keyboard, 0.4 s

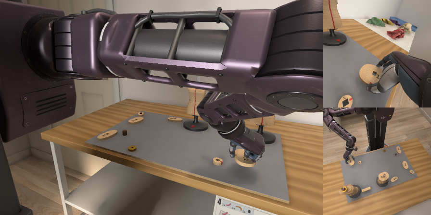R 229 297 480, 8 93 36, 98 0 -21, 33, tips 12 8 104, 12 70 106, 5 37 57, -8 34 51, -18 33 46. Base. Camera 360, 0 31 95, 100 1 0

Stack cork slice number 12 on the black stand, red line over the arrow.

> a18 r72 w75 i1 q16 x15 middle 0 0 -2 ring 0 0 -2 little 0 1 -2
